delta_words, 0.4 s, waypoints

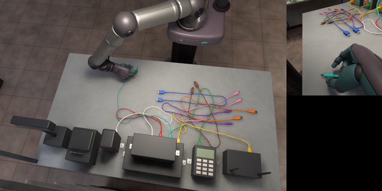R -132 1121 666, 53 70 47, 70 -5 -71, 14, tips 15 27 125, 15 67 125, 6 43 74, -10 40 66, -22 39 60. Base. Camera 1950, -6 91 40, 100 7 0

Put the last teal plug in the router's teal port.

R right 4 down 17 away 4 cw 1 open 1t500500499i500500500m500500499r500500500l500500499 B500499500
